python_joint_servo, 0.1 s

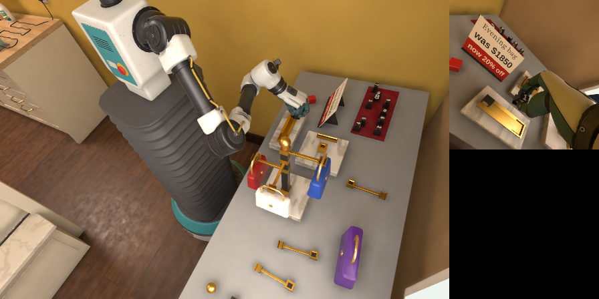R joints -31 43 125 -3 -92 95, 258 -457 129, -2 -5 -100, 32 -95 4, 11, tips 15 34 124, 24 60 126, 7 60 125, -10 43 56, -22 42 51. Torso joints 457. Base. Camera -400 -808 930, 37 49 -79, 61 -77 -19
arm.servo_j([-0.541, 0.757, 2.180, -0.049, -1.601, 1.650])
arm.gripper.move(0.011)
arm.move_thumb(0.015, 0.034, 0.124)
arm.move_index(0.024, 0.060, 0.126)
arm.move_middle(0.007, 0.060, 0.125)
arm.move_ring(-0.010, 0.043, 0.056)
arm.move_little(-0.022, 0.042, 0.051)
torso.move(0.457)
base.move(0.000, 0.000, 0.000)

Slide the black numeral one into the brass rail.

arm.servo_j([-0.690, 0.733, 2.202, -0.099, -1.552, 1.806])
arm.gripper.move(0.000)
arm.move_thumb(0.017, 0.047, 0.119)
arm.move_index(0.023, 0.053, 0.123)
arm.move_middle(0.006, 0.053, 0.122)
arm.move_little(-0.021, 0.042, 0.051)
